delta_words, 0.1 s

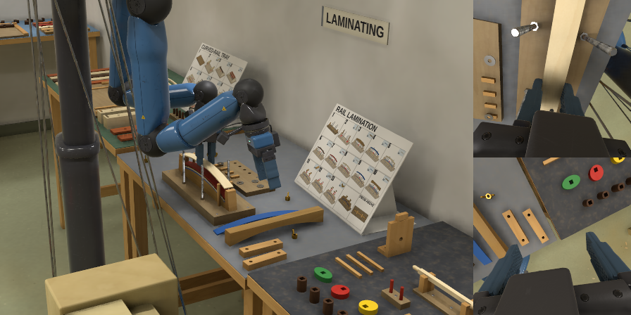R 86 683 1617, 24 96 -12, 22 -17 -96, 94. L -92 808 2062, -1 100 0, -88 0 -47, 29. Base. Camera 935, 0 36 93, 100 -1 0

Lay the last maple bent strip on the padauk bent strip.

R right 0 L down 13 tipaway 0 close 29 B500500500
